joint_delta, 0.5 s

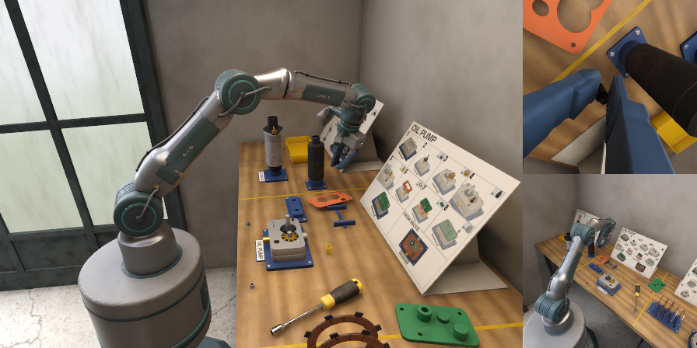R joints -7 43 64 19 80 -25, 667 161 104, -14 31 -94, -44 83 34, 13. Torso joints 32. Base. Camera 236 -830 569, 15 90 -42, 98 -20 -7

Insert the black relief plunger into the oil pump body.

R601352710482478380496
